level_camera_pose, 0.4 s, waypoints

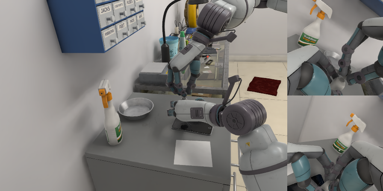R 107 355 673, 0 100 0, -96 0 -27, 4, tips 22 45 153, 33 65 153, 9 73 155. L 105 411 667, -1 43 90, 100 -1 1, 24, tips 21 -36 153, 30 -81 154, 6 -80 154. Camera 468, -5 47 88, 99 11 0
R527589418500600500404500473004t500500500i500500500m500500500 L526603417499543590600499501024t500500500i500500500m500500500

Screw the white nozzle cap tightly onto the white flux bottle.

R527590418499600500404499473000t497512496i500499499m500491496 L526603417500543590600499500009t502483496i500512496m500506497
